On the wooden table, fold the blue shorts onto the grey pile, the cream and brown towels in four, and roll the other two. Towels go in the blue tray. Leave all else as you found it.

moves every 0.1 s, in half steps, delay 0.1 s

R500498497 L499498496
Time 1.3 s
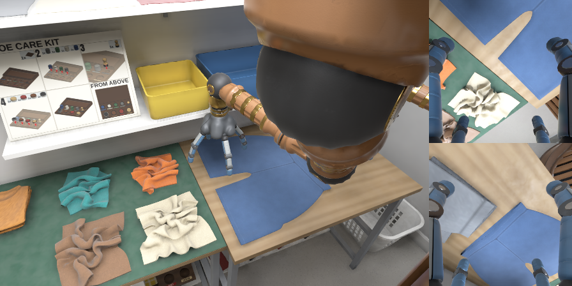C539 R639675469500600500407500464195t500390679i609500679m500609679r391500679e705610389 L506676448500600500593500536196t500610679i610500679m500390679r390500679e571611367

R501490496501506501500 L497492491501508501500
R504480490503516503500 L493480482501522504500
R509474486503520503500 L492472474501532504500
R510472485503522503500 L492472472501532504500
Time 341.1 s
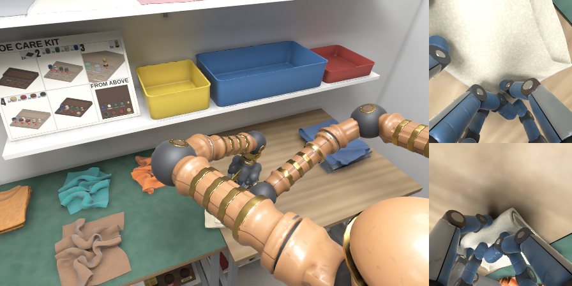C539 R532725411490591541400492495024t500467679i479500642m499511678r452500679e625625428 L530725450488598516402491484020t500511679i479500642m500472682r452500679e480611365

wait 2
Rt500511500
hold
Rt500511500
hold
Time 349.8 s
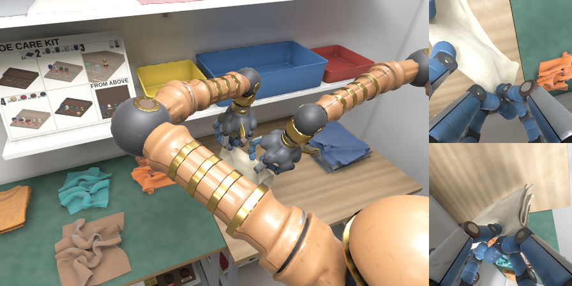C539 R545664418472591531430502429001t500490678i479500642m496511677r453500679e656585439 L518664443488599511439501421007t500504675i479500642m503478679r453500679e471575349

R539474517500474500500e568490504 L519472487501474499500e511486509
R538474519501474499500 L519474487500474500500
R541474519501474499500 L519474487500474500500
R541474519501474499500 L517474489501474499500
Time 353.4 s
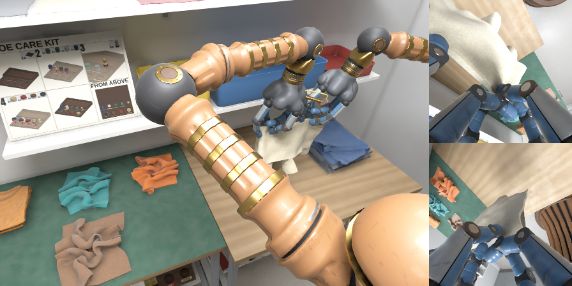C539 R585633443458591494538512408001t500491677i479500642m494512677r453500679e716586432 L548633427482598503549511413006t500503674i479500642m505478679r453500679e482563357

hold
hold
hold
hold
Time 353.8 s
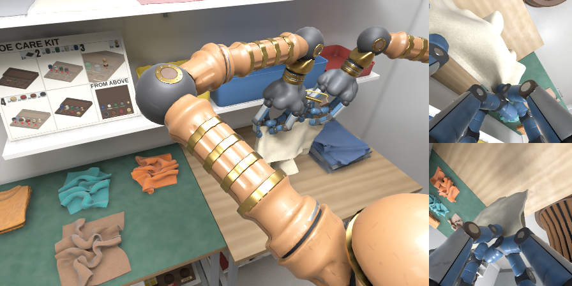C539 R585633443458591494538512408001t500491677i479500642m494512677r453500679e716586432 L548633427482598503549511413006t500503674i479500642m505478679r453500679e482563357

R499496499
R499492499e496492501 L497492497
R500484497e497482500 L497482497e500490503
R501472496e496476501 L500472497e501478504
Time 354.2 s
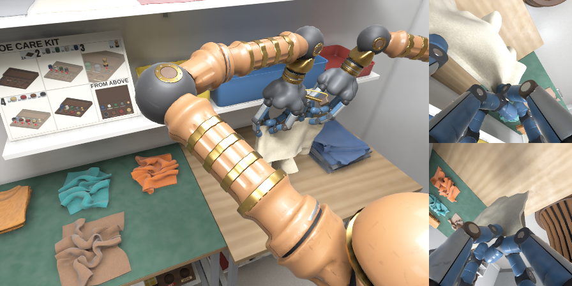C539 R584632443458591494538512408001t500491677i479500642m494512677r453500679e716585432 L548632427482598503549511413006t500503674i479500642m505478679r453500679e482562357

R500464494e496470501 L501466496e501470504
R500458497e494466503 L501458496e501464504
R500450497e494460503 L500450497e503460503
R500448497e494460503 L499448499e503460503
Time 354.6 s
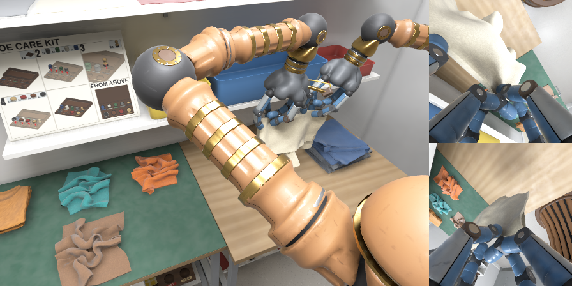C539 R585623443458591494538512408001t500491677i479500642m494512677r453500679e716577432 L548623427482598503549511413006t500503674i479500642m505478679r453500679e482555357

R500454497e494462503 L499454496e501464504
R497456497e494462503 L499456496e501464504
R499460496e494464503 L500460497e501464504
R500460497e496464501 L500460497e501464504
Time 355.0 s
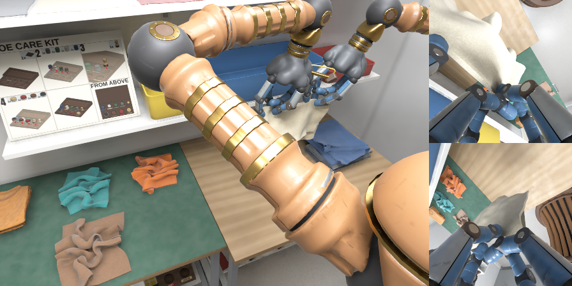C539 R584613443458591494538512408001t500491677i479500642m494512677r453500679e716567432 L548613427482598503549511413006t500503674i479500642m505478679r453500679e482545356

R500460497e496466501 L500462497e501466504
R500462497e494468503 L499462496e501468504
R500460497e494466503 L499460496e501466504
R500460497e496464501 L500460497e501466504
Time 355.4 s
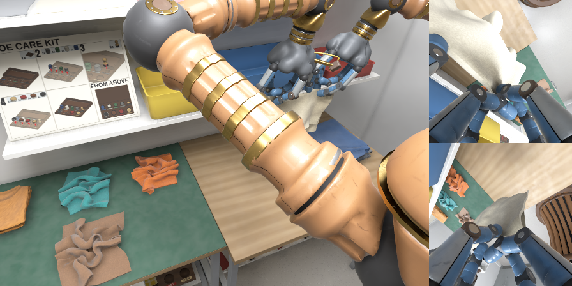C539 R584604443458591494538512408001t500491677i479500642m494512677r453500679e716559432 L548605427482598503549511413006t500503674i479500642m505478679r453500679e482537356

R499462496e496466501 L500462497e501468504
R499462496e494468503 L500462497e501468504
R500460497e494466503 L499460496e501466504
R500458497e496466501 L499458496e501466504
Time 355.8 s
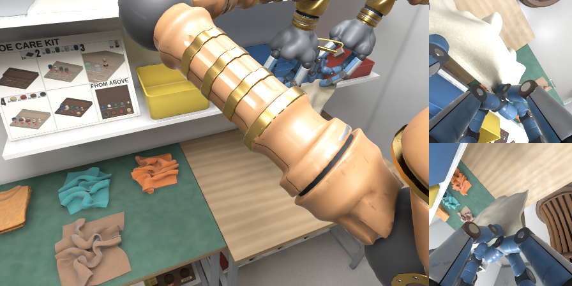C539 R584596443458591494538512408001t500491677i479500642m494512677r453500679e716550432 L548596427482598503549511413006t500503674i479500642m505478679r453500679e482528356

R500462497e496468501 L500462497e501468504
R500464497e494468503 L500464497e501468504
R500462497e494468503 L500464497e501468504
R500464497e494468503 L499464496e501470504
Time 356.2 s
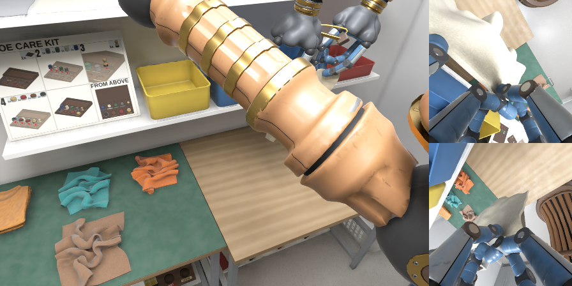C539 R584587443458591494538512408001t500491677i479500642m494512677r453500679e716542432 L548588427482598503549511413006t500503674i479500642m505478679r453500679e482520356

R499464496e494468503 L499464496e501470504
R499462496e494468503 L500462497e501470504
R500464497e494470503 L500464497e501470504
R501468496e497472503 L499468496e500472506
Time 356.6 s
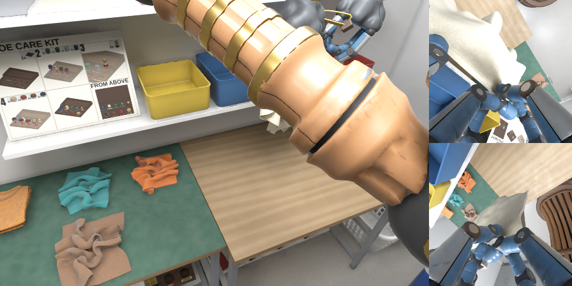C539 R584580443458591494538512408001t500491677i479500642m494512677r453500679e716534432 L548580427482598503549511413006t500503674i479500642m505478679r453500679e482512356

R501474496e497472503 L499474496e500472506
R500482497e496482504 L500482497e501480504
Le503496506
hold
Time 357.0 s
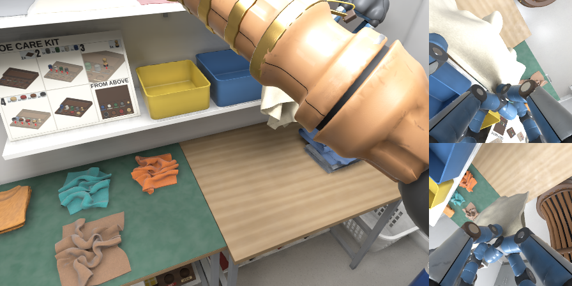C539 R585575443458591494538512408001t500491677i479500642m494512677r453500679e716528432 L548576427482598503549511413006t500503674i479500642m505478679r453500679e482505357

hold
hold
hold
hold
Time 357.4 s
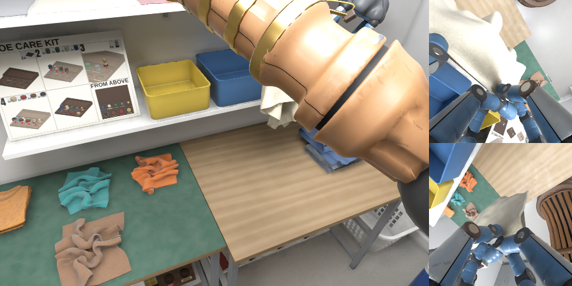C539 R585575443458591494538512408001t500491677i479500642m494512677r453500679e716528432 L548576427482598503549511413006t500503674i479500642m505478679r453500679e482505357

B504500500
B511500499
R497500500 B519500499
B526500499
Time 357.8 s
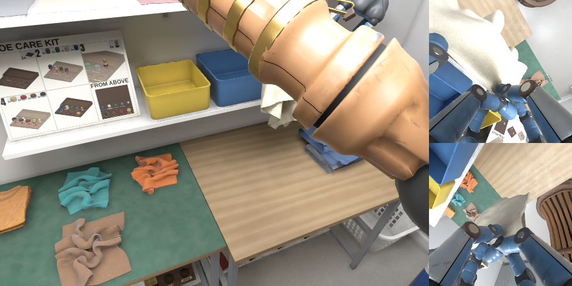C539 R584575445458591495538512408001t500491677i479500642m494512677r453500679e715528434 L547575429482598503549512413006t500503674i479500642m505478679r453500679e481505359

B532500499
B535500498
B536500498
B534500499
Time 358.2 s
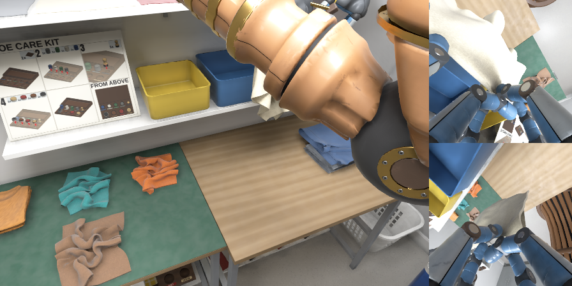C539 R579576460458591495538512408001t500491677i479500642m494512677r453500679e711528446 L542576445482598503548511413006t500503674i479500642m505478679r453500679e476506372

B530500499
B525500499
B518500499
B510500499
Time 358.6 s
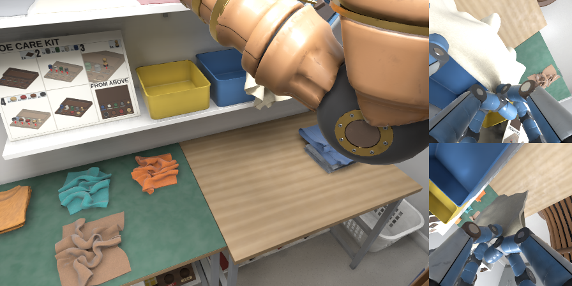C539 R575575472458591495538512408001t500491677i479500642m494512677r453500679e707528458 L538576456482598503548511413006t500503674i479500642m505478679r453500679e472505385

hold
hold
hold
hold
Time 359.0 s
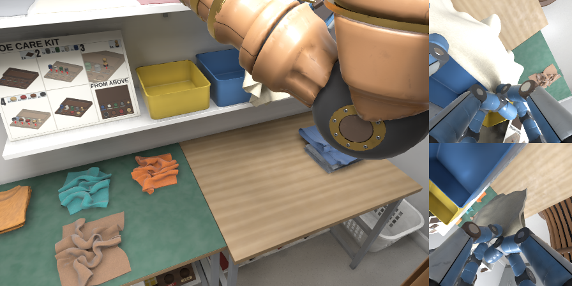C539 R575575472458591495538512408001t500491677i479500642m494512677r453500679e706527461 L538575457482598503548511413006t500503674i479500642m505478679r453500679e471505388

hold
hold
hold
hold
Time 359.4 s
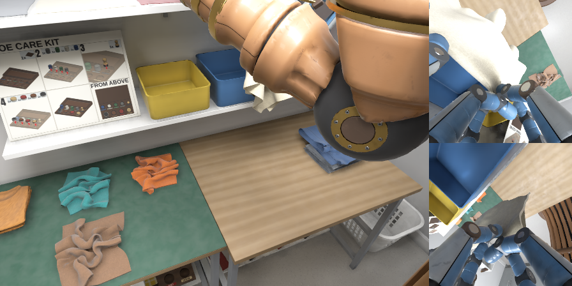C539 R575575473458591495537512408001t500491677i479500642m494512677r453500679e706528461 L538576458482598503548511413006t500503674i479500642m505478679r453500679e471505388

hold
L500498494
hold
R499500499
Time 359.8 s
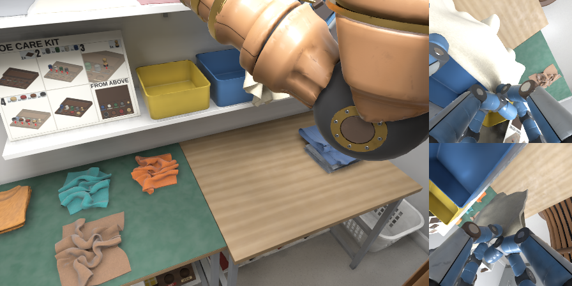C539 R575575473458591495537512408001t500491677i479500642m494512677r453500679e706528461 L538575458482598503548511413006t500503674i479500642m505478679r453500679e471505388

hold
hold
hold
hold
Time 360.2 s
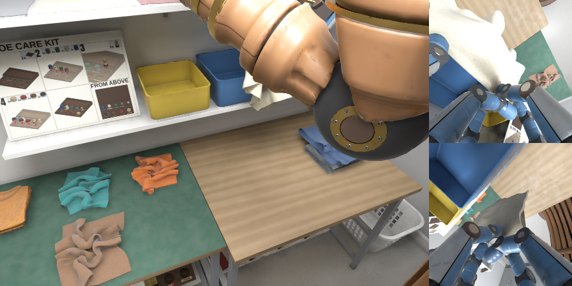C539 R575575473458591495537512408001t500491677i479500642m494512677r453500679e706528461 L538576458482598503548511413006t500503674i479500642m505478679r453500679e471505388

hold
hold
hold
hold
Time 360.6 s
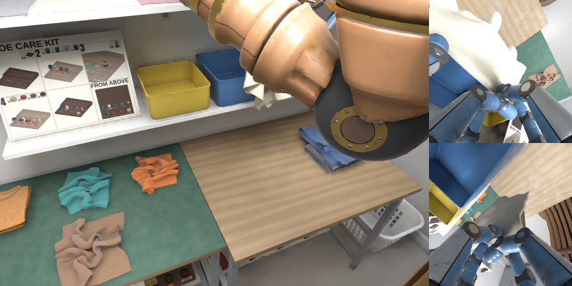C539 R575575473458591495537512408001t500491677i479500642m494512677r453500679e706528461 L538576458482598503548511413006t500503674i479500642m505478679r453500679e471505388

hold
hold
hold
hold
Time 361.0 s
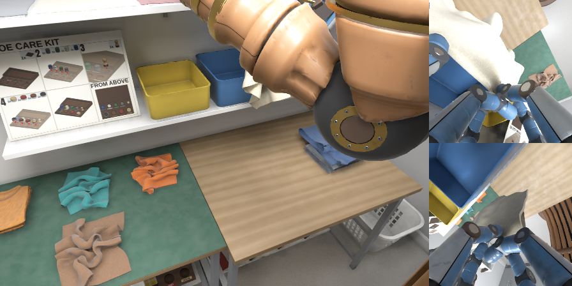C539 R575575473458591495537512408001t500491677i479500642m494512677r453500679e706528461 L538576458482598503548511413006t500503674i479500642m505478679r453500679e471505388

hold
hold
hold
hold
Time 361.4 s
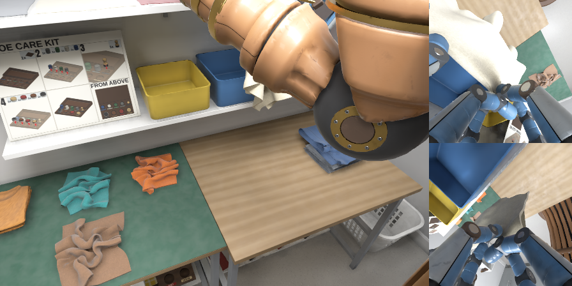C539 R575575473458591495537512408001t500491677i479500642m494512677r453500679e706528461 L538576458482598503548511413006t500503674i479500642m505478679r453500679e471505388

hold
hold
hold
hold
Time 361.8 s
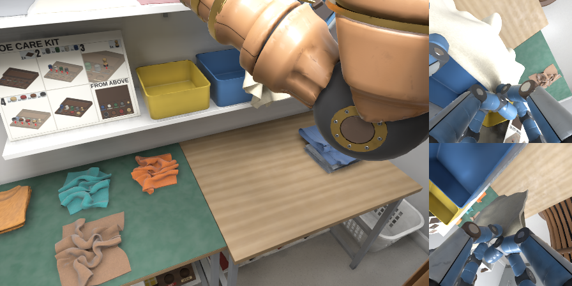C539 R575575473458591495537512408001t500491677i479500642m494512677r453500679e706528461 L538576458482598503548511413006t500503674i479500642m505478679r453500679e471505388

hold
hold
hold
hold
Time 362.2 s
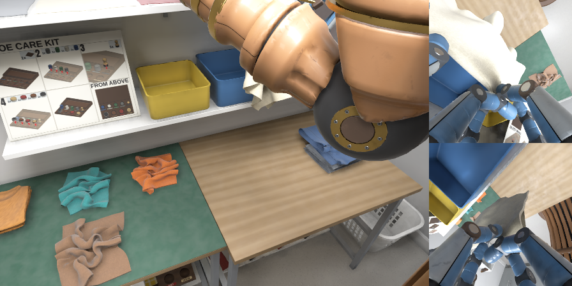C539 R575575473458591495537512408001t500491677i479500642m494512677r453500679e706528461 L538576458482598503548511413006t500503674i479500642m505478679r453500679e471505388

hold
hold
hold
hold
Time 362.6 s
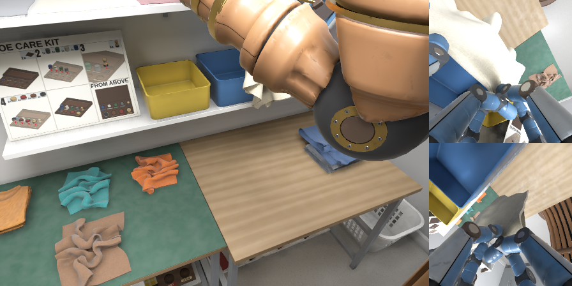C539 R575575473458591495537512408001t500491677i479500642m494512677r453500679e706528461 L538576458482598503548511413006t500503674i479500642m505478679r453500679e471505388

hold
hold
R499502496508500503500 L500502497508500503500
R499506496518500507500 L500508497518500507500
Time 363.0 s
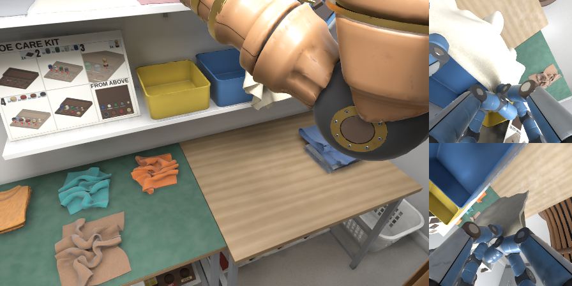C539 R575575473458591496537513408001t500491677i479500642m494512677r453500679e706528461 L538576458482598504548512413006t500503674i479500642m505478679r453500679e471505388

R500508494521500507500 L500510494523498509500
R501508496521500507500 L500508494523498506500
R501508496523500509500e517502492 L499508496521500507500e489516497
R500510497524500507500e517500492 L499510499521500507500e487534504
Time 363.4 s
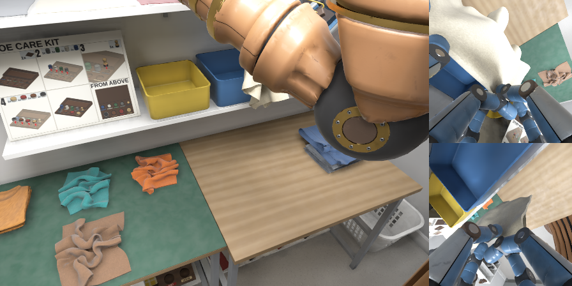C539 R574577473453588510536529412001t500491677i479500642m494512677r453500679e710529459 L538578458476595519547529417005t500503674i479500642m505478679r453500679e469504385

R499510499521500507500e514506495 L499512499521500507500e490526501
R497510497521500507500 L497512497523500509500
R500508497521500507500 L500510497523500509500
R501508496521500507500 L501510496521500507500
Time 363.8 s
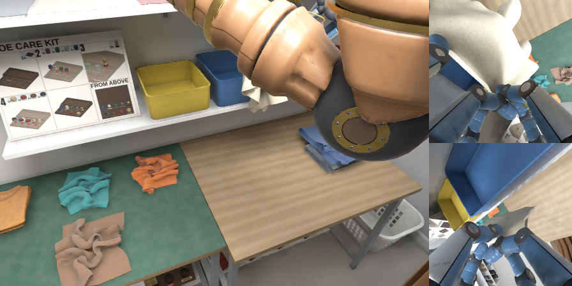C539 R574580474448582524534546418000t500491677i479500642m494511677r453500679e714529457 L537581459470589535545545423005t500502673i479500642m505478680r453500679e468508385

R500508494523500509500 L501510496521500507500
R499510496523500509500 L500510497524498507500
R499510499521500507500 L497510497524498507500
R499510499520500506500 L499510496520500506500e506500506
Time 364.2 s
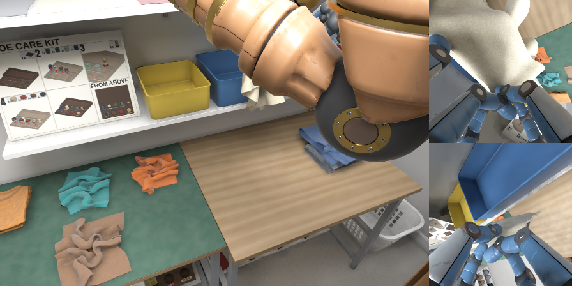C539 R574582475443573537531561427000t500491677i479500642m494511677r453500679e717533456 L537583460465580549542560432005t500501673i479500642m505477680r453500679e468508386

R499504496513500504500 L500506497513500504500
R499500496 L500500497
hold
hold
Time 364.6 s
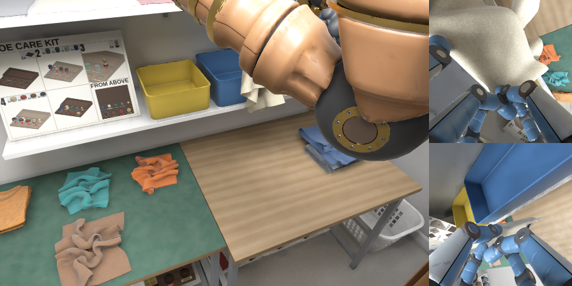C539 R574583475441569542529567432000t500491677i479500642m493511677r453500679e718537456 L537584460463575555541566437004t500501673i479500642m506477680r453500679e469507386

hold
hold
L499498496
R499498496 L497498497
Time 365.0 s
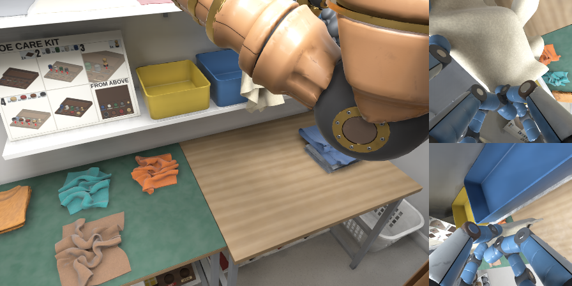C539 R574583475441569542529567432000t500491677i479500642m493511677r453500679e718537456 L537584460463575555541566437004t500501673i479500642m506477680r453500679e469507386

hold
L499500496
hold
hold
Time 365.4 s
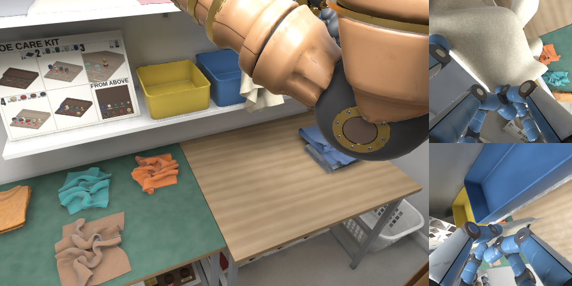C539 R573583475441569542529567432000t500491677i479500642m493511677r453500679e718537456 L537584460463575555541566437004t500501673i479500642m506477680r453500679e468507386

hold
hold
hold
hold
hold
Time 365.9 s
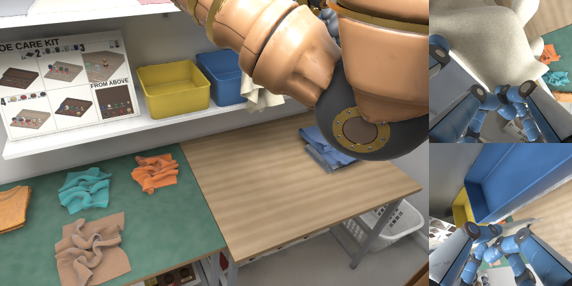C539 R573583475441569542529567432000t500491677i479500642m493511677r453500679e718537456 L537584460463575555541566437004t500501673i479500642m506477680r453500679e468507386

hold
hold
hold
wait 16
R500534494499500499500 L500534494497500500500
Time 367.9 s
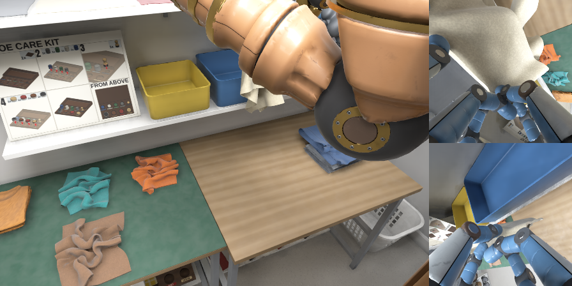C539 R573583475441569542529567432000t500491677i479500642m493511677r453500679e718537456 L537584460463575555541566437004t500501673i479500642m506477680r453500679e468507386

R502572493496500499500 L500570494496500499500e500544520
R500584494494500500500 L500584494494500497500e500550520
R500582494496500499500 L500582494494500497500e503550520
R502582493494500497500 L502582493494500497500e503556520
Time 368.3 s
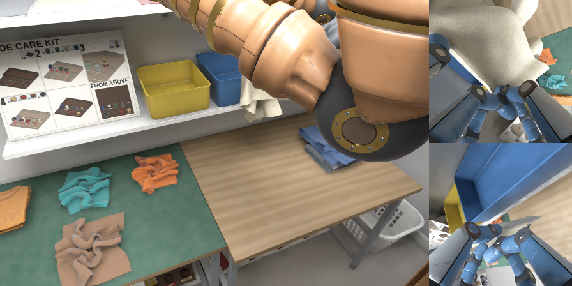C539 R574596474442571540530564430000t500491677i479500642m494511677r453500679e718546456 L537597459463577552541564435005t500501673i479500642m506477680r453500679e468515389

R502580490494500497500 L502580490494500497500e498556516
R502580490494500497500 L502580490494500497500e500554514
R502580493494500497500 L502580490494500497500e503554514
R502582493494500497500 L500582492494500497500e504554513
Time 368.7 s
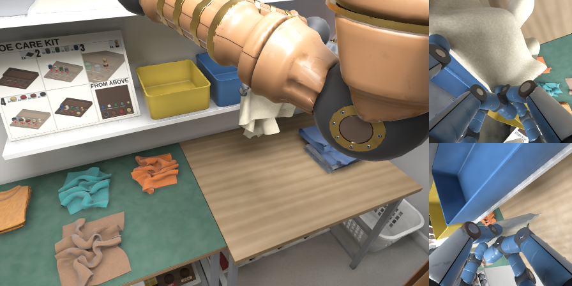C539 R574615473443574537531561427000t500491677i479500642m494511677r453500679e718557455 L538616459464580548542560432005t500501673i479500642m505477680r453500679e469526394

R502584493494500497500 L500582494494502497500e504556510
R500586494493500498500 L502586493493502496500e500556506
R501590496492500497500e497528497 L502590493492500497500e504560507
R501592496490500496500e487542496 L500592494490500496500e507562507
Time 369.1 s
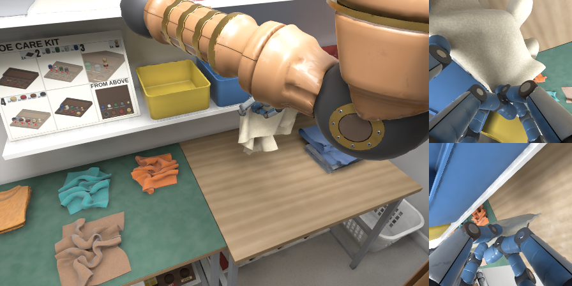C539 R574634472444576533532556424000t500491677i479500642m494511677r453500679e717569453 L538635458466583544543555429005t500501673i479500642m505477680r453500679e470538396

R500592494490500496500e485552493 L500592494490500496500e507558504
R502594493490500496500 L500592492490500496500e508562503
R501584496492502497500 L500584494493500496500e507552502
R500552494 L500552494496500496500
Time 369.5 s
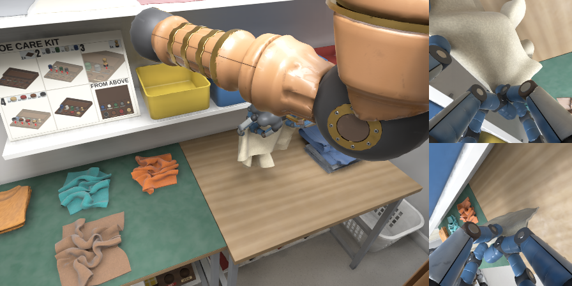C539 R574656472447580527534549420000t500491677i479500642m494511677r453500679e714579452 L538657457468587537545549425005t500502673i479500642m505477680r453500679e472552398

R501514496499500499500
hold
hold
hold
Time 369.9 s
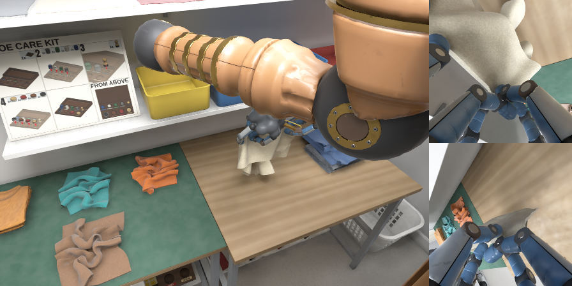C539 R575663471447581525534547419000t500491677i479500642m494511677r453500679e713582451 L538664456470588536545546424005t500502673i479500642m505477680r453500679e472556398

hold
L500498500
R499498499 L500498500
hold
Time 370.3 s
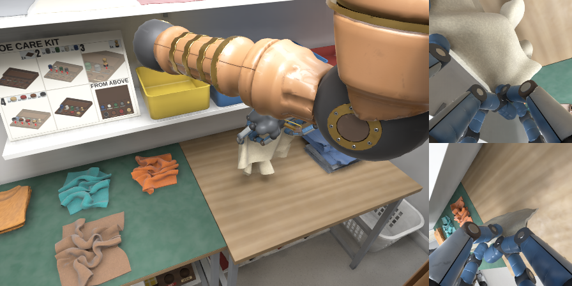C539 R575663471448581525534547419000t500491677i479500642m494511677r453500679e713582451 L538664456470588536545546424005t500502673i479500642m505477680r453500679e472556398

hold
R500498497
R500500497 L500500497
R506516483 L504516482
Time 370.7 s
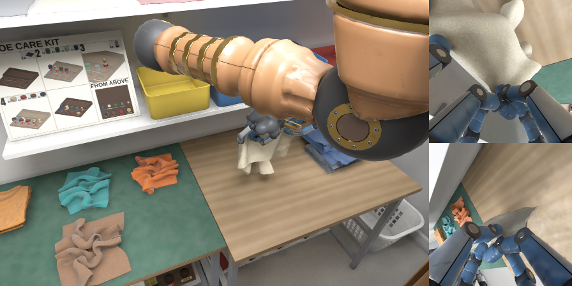C539 R575663472448581525534547419000t500491677i479500642m494511677r453500679e713582451 L538664457470588536546546424005t500502673i479500642m505477680r453500679e472556398

R512538463497500500500 L512538463497500500500
R516548454496500499500 L516548454496500499500e508538500
R518550452497500497500 L519550451496500499500e510536502
R516550451496500499500 L518550452496500499500e510540499
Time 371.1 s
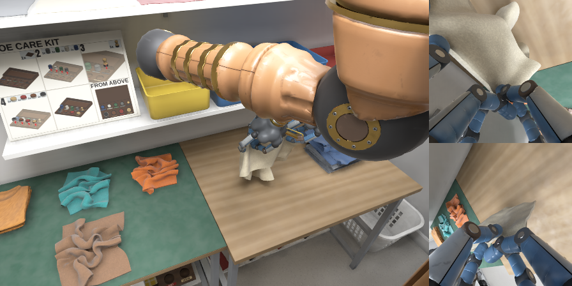C539 R577670466448582523534545418000t500491677i479500642m494511677r453500679e715587448 L541671450470589534546545423005t500502673i479500642m505478680r453500679e473562397

R516550454496500499500 L516550454496500499500e507540496
R515548455496500499500 L513548456496500499500e507536496
R513544459496500499500 L513544459497500497500e507534496
R513542462497500497500 L513542459497500497500e510534496
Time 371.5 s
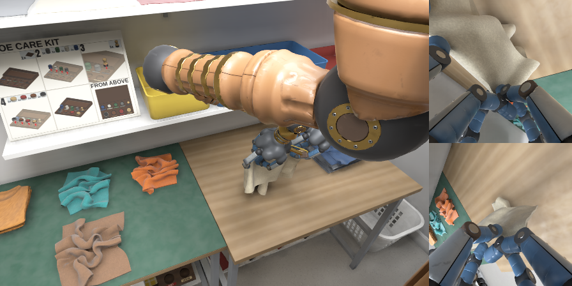C539 R581681455449583521535542416000t500491677i479500642m494511677r453500679e717595442 L544682441471590531546542422005t500502673i479500642m505478680r453500679e475570397

R512542461497500497500 L513542462496500499500
R513542462 L512542461
R513544462496500499500 L512542461499500499500
R513544462 L513542462496500499500e511532494
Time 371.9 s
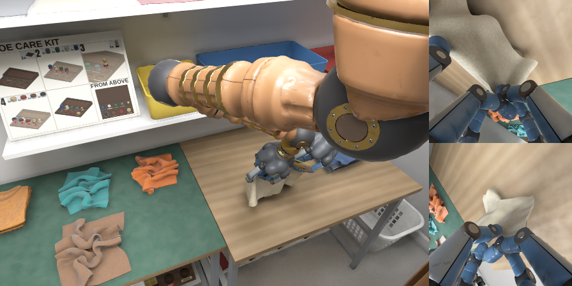C539 R584691447450584519535540415000t500491677i479500642m494511677r453500679e719601437 L548692432472592529547539421005t500502674i479500642m505478680r453500679e477578396

R513542462497500497500 L512542463e514530497
R513540462 L513542462499500499500e511530494
R512540463497500500500 L513540462497500497500e510530493
R512540463496500499500 L512538463496500499500
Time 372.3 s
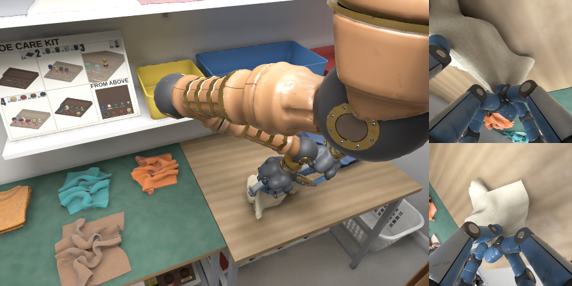C539 R587701439451585517536538415000t500491677i479500642m494512677r453500679e720607431 L551702424473592527547537420005t500502674i479500642m505478680r453500679e480586394

R513538465e502522479 L512538463
R512538463497500500500e503522475 L512538463499500499500
R512540461496500499500e500520480 L512538463497500497500
R515544461494500497500e497518483 L512544461494500497500
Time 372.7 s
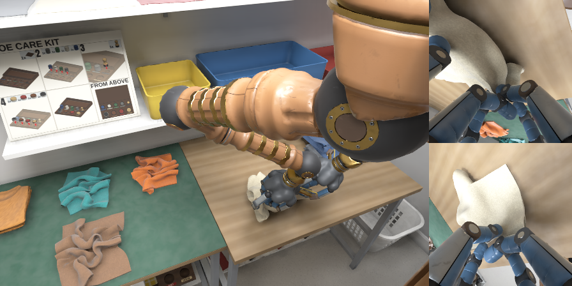C539 R590710431451586515536535414001t500491677i479500642m494512677r453500679e721612426 L554711416474593525547535419005t500502674i479500642m505478679r453500679e483593393

R513548462494500497500 L513550459493500498500
R509534472496500499500 L509534472496500499500
hold
L499500499499500499500
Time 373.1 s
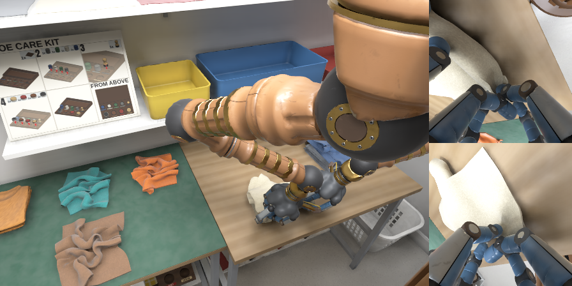C539 R593720424452587512536532412001t500492677i479500642m494512677r453500679e721616422 L556721409475594521547531418006t500503674i479500642m505478679r453500679e486600390

hold
hold
R498470510499500499500 L497470511499500499500e491474511
R497440523496502499500 L494440525496502499500e483452520
